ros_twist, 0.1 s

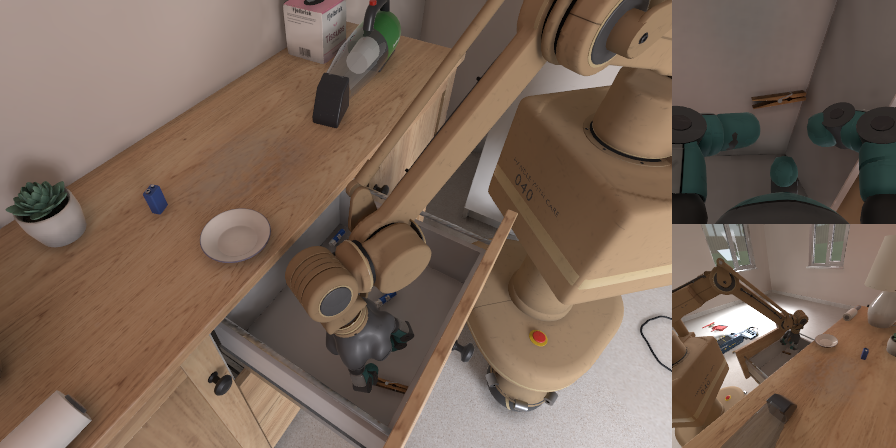R 587 245 99, -36 7 -93, -49 83 25, 39, tips 0 -30 110, 26 15 110, -26 15 109. Camera 695 505 726, -12 -65 -75, -98 20 -1

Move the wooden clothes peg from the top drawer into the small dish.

twist: {linear: {x: -0.013, y: 0.009, z: -0.082}, angular: {x: -0.01, y: -0.04, z: 0.04}}
gripper: {position: 0.039}
thumb: {thumb_x: 0.000, thumb_y: 0.000, thumb_z: 0.000}
index: {index_x: 0.000, index_y: 0.000, index_z: 0.000}
middle: {middle_x: 0.000, middle_y: 0.000, middle_z: 0.000}
